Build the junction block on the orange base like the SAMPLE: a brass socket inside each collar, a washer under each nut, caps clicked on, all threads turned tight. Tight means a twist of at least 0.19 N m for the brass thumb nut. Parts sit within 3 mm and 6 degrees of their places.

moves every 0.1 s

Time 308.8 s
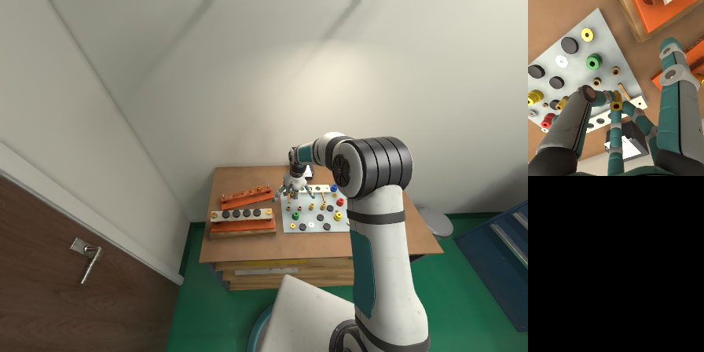C549 R530690388500600500488500599014t500485645i593469644m509513645r491512645l404469643e543563310

R450497514500495500500
R450499514500494500500
R451499514500494501500
R451499514500495501500
R451499514501495500500
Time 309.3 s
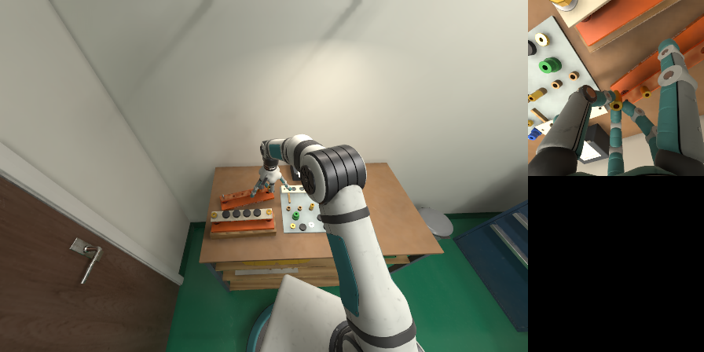C549 R505690396500600499479501598014t500485645i592470644m509513645r492512645l405469643e530573314

R453502513501496500500
R458505511500497501500
R468512509500497501500
R478517506
R488515502
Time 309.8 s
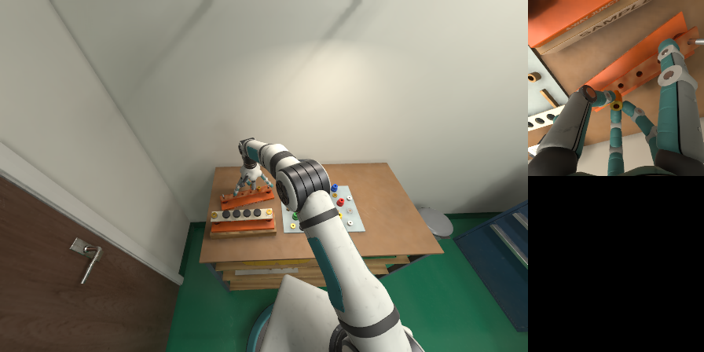C549 R482696403501600499472501596014t500485645i592470644m509513645r492512645l405469643e520588319

R495509500
R499504499
hold
hold
R501499499
hold
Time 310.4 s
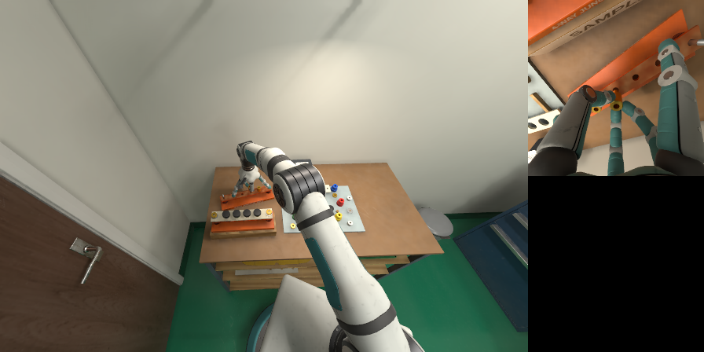C549 R481699403500600500472500596014t500485645i592470644m509513645r492512645l405469643e519590320

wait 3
R501498498
Ri501500499m496491495r505494496
R501498498
hold
Ri498501501
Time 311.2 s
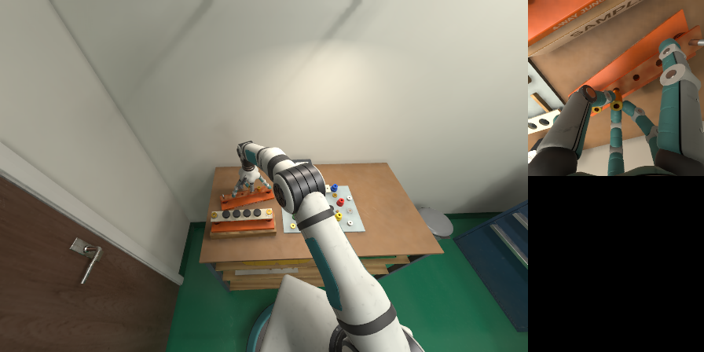C549 R481699403500600500472500596014t500485645i593470644m510513645r492512645l405469643e519590320

hold
R500500499
R500503499
R501505499500499500500
R501506498
R501506498
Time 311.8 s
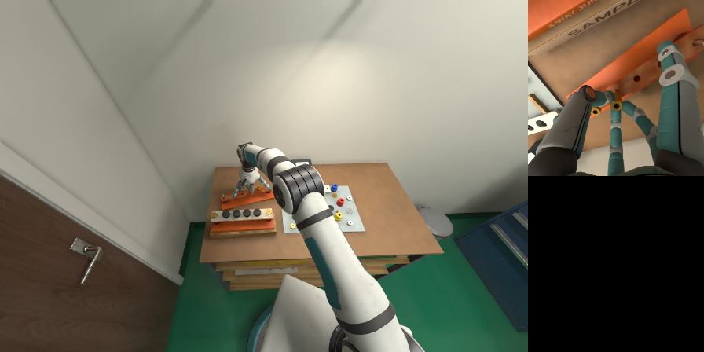C549 R481701403500600500472500596014t500485645i591470645m510513645r492512645l405469643e519592320

R501506498
R501506499
R501506499
R500504499
hold
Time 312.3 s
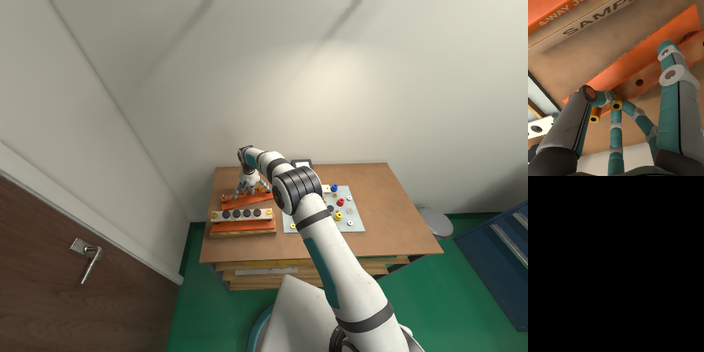C549 R481705403500600500472500596014t500485645i591470645m510513645r492512645l405469643e519594321

hold
R501499498
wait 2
Rt500505497m497496497r502497498l498499499
R500498499t500501500m500499500r500499500l499500500
Rt500499500m501500500r500501500
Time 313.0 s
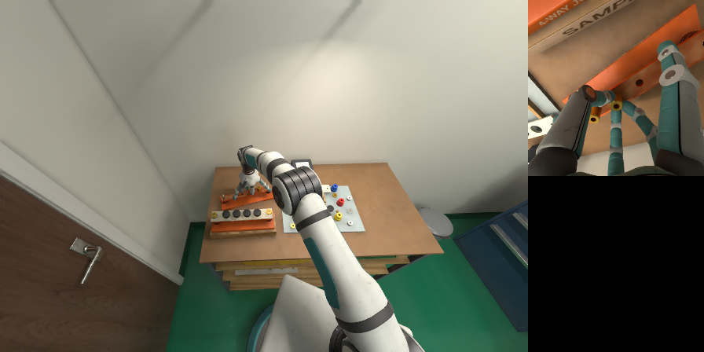C549 R481705403500600500472500596015t500484645i591470645m510513645r491512646l405469643e519594321

Rm501500500r500501500
R501498498t500499499m501501499r500501499
Rt500499500i501500499m501501500r499501500l498499499
R501496498t500494500i505498497m503505500r496505500l495498496
R501494499t500490501i513496492m505508501r494508501l490496493
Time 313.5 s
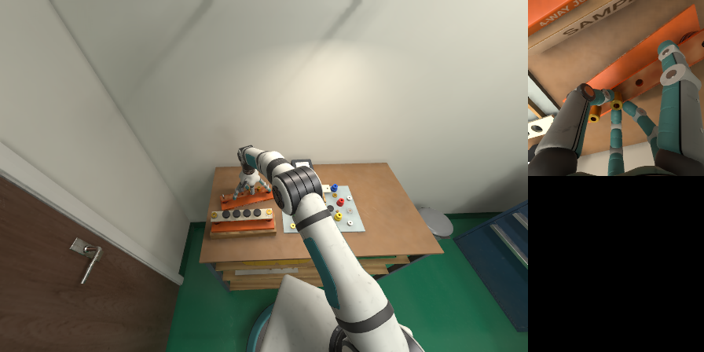C549 R481704403500600500472500596021t500481645i592470644m512515645r490515645l405469643e519594321

R501490499t500491501i513496492r494508501l486495490
R501485498t500494501i513496491l487496490
R505475497i510496492l491497493
R510466496i508497493r498501500l496499496
R520464494500499500500l497499497
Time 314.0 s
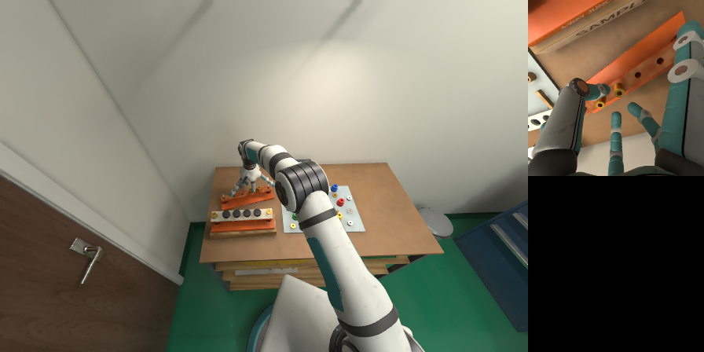C549 R483694403500600500472500596039t500472647i610464632m516522646r484523646l390464632e521586318

R530469491500498500500l496499497
R540479489500497500500l497499498
R547489488500497500500l497499497
R551495487500496500500
R552498486500495500500
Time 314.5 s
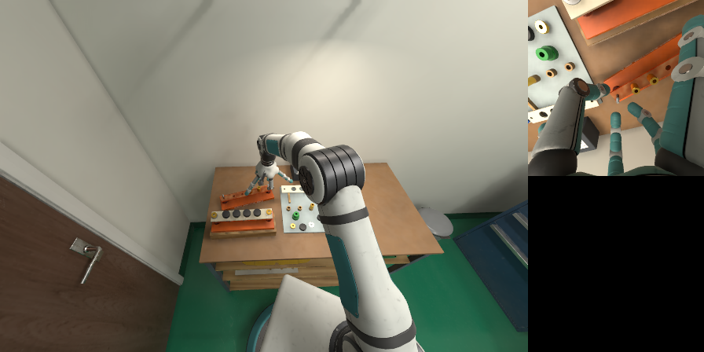C549 R505685397499600500466499594040t500472647i612463629m516522646r483523646l389464631e532570313

R552499486500494499500l498499498
R551499486500494499500l497499497
R551501486500494500500
R551504486499495500500l499500499
R552511486499495499500l499500499
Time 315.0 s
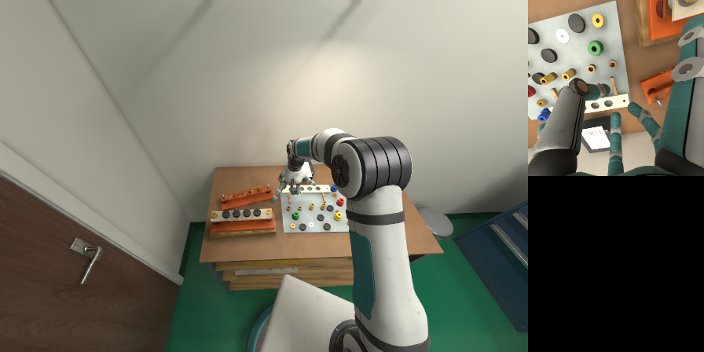C549 R533686391499600500456500590040t500472647i612463629m516522646r483523646l388464630e544562309

R551518487500496499500
R548525487500497500500l498499498
R543530488500497500500
R534530490
R524527493500498499500l499500499
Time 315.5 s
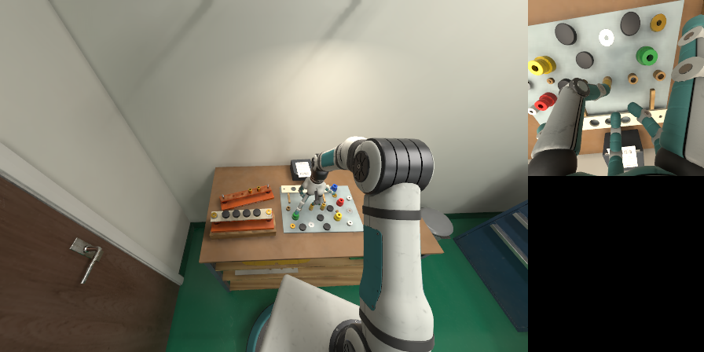C549 R555698385499600500450500587040t500472647i612463629m516522646r483523646l388463630e555565312

R513519496
R506510498
R502504498
Rl498499498
hold
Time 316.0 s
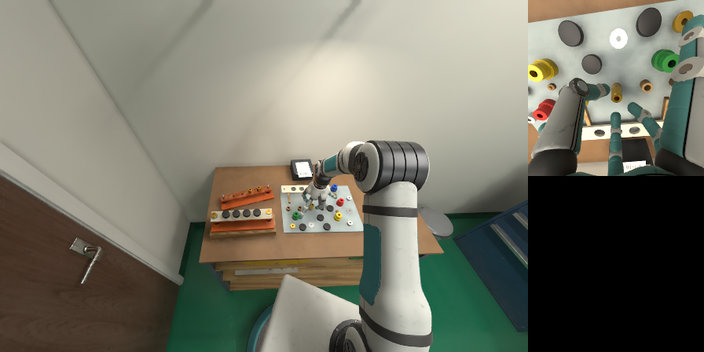C549 R561706384500600500449500586040t500472647i612463629m516522646r483523646l389464631e557568315

hold
Rl500500499
hold
R500498499l500500499
Rl498499498
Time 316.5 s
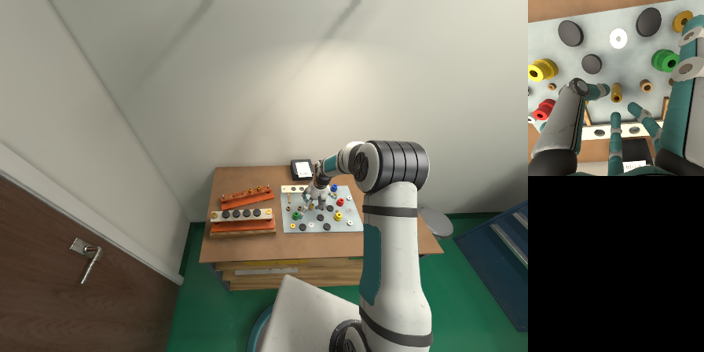C549 R561706384500600500449500586040t500472647i612463629m516522646r483523646l391464632e557568315

R500499499l498499498
hold
Rl496499496
R500500499t500502500m499499500r501499500l497499497
R500505499t500505500m497497500r503496500
R500510498t500509500m495494500r505494500l497499497
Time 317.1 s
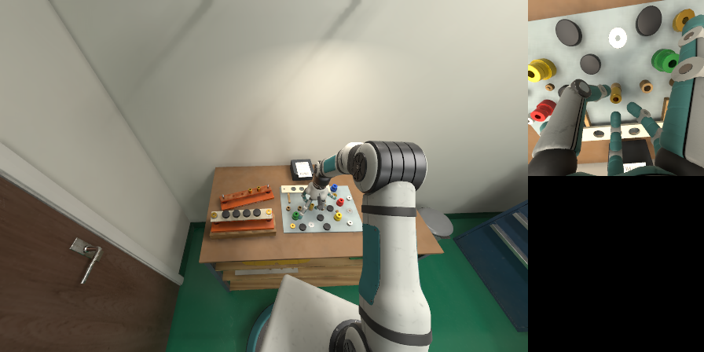C549 R560708384500600500449500586035t500475647i612463629m515521646r485521646l390464632e557569315

R500511498t500510500m494492500r506492500
R501509498501500500500t500508500m494491500r507491500
R501504498t500504498i499500501m498497499r502497499
Rt500501500i501500500m500499500r501499500
R500499499t500501499m499499499r501498499
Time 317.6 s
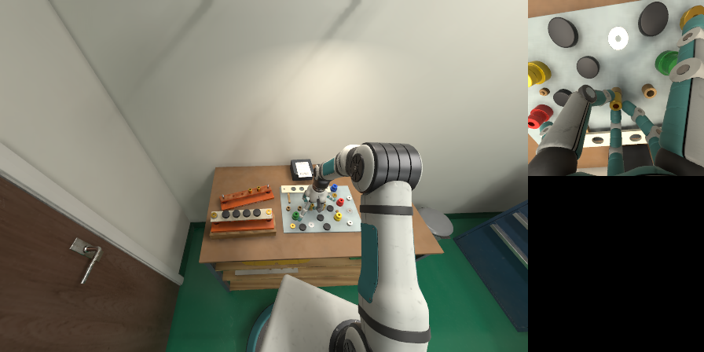C549 R560711384500600500449500586018t500483646i613463629m510514646r490514647l390464632e557571317

Rt500506497i498501502m496495497r504494497l499500499
Rt500511494i495502504m494491495r507491495l502501501
Rt500513493i493502506m493491494r507490494l505502504
Rt500512494i493502505r507491494l505502504
R501498499i495501503l504501503
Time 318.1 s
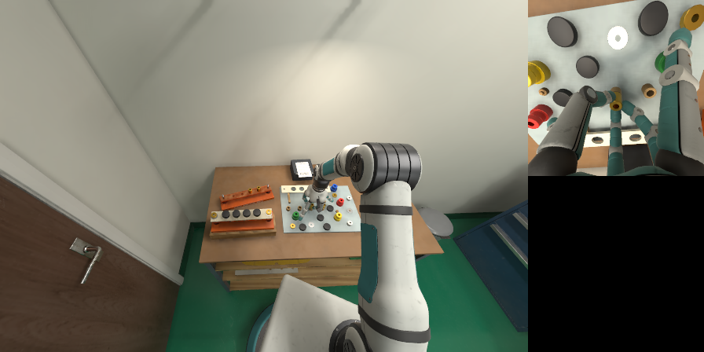C549 R560711384500600500449500586014t500486645i603466638m509512645r491512646l398467638e557571317

R501492499i497501502
R500485499
R498474499l499500500
R494465499
R486460501500501500500
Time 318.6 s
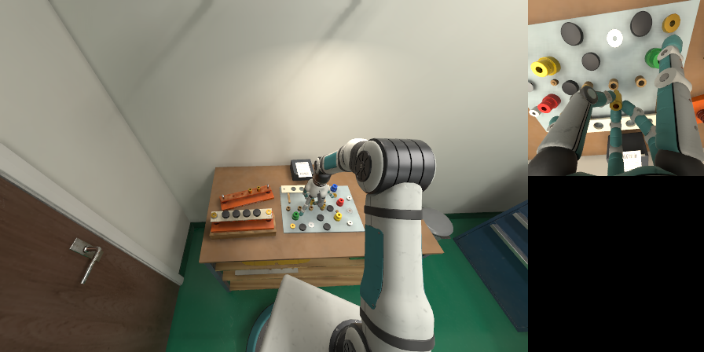C549 R558699384500600500450500586014t500486646i597468642m509512646r491512646l401468640e556565312

R476460503500502500500i503499498l501500501
R464462506500502500500l503501502
R455467507500502501500
R451477508499503501500l501500500
R450487508499504500500
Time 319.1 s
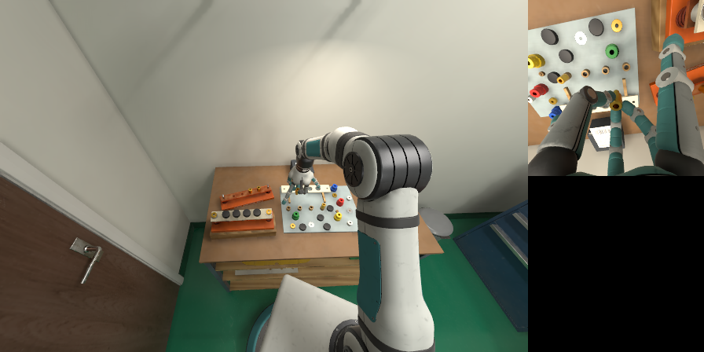C549 R536683388500600500454500589014t500486646i598468641m509512646r491512646l403469642e547559307

R449495508500505500500m493492495l501500500
R448498508501505501500l504501502
R448499508500505501500
R448499508500506500500l505502502
R448499508501505500500
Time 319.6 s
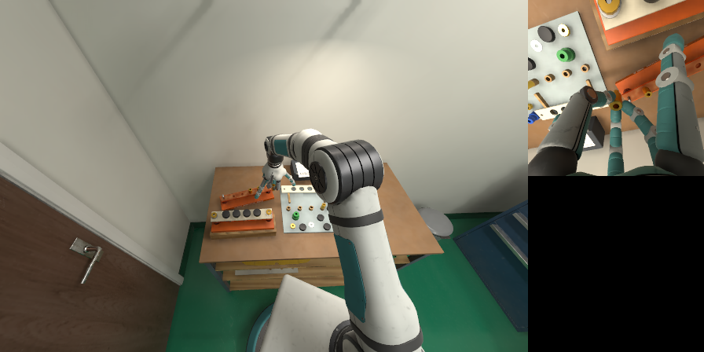C549 R510682393501600500463501593014t500486646i598468641m509512646r491512646l407470643e534565310

R448499508501505501500l504501502
R449502508500504501500
R450507508500504501500
R452515507
R456522506501502500500
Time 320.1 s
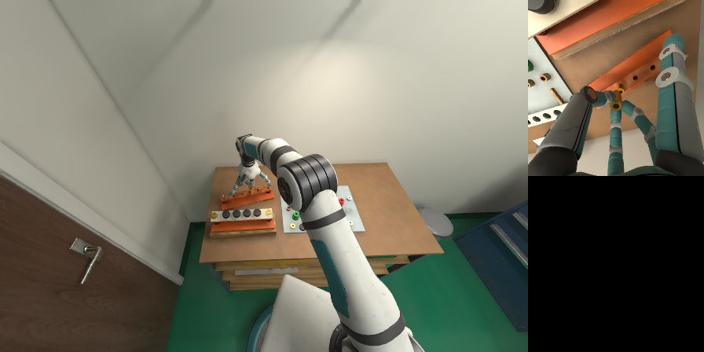C549 R479687398500600500470500595014t500486646i598468641m509512646r491512646l411471645e521578314

R466526505501502500500
R476525503500502501500
R487518502
R495511500
R500505499
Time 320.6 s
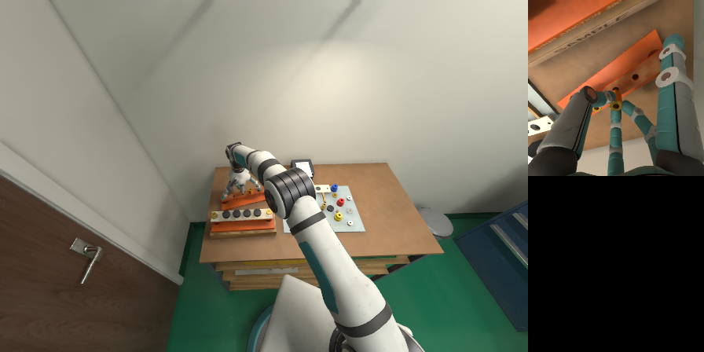C549 R470698400500600500472500596014t500486646i598468641m509512646r491512646l411471645e514593318

hold
hold
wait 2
R501502498
R501505498
R501505499
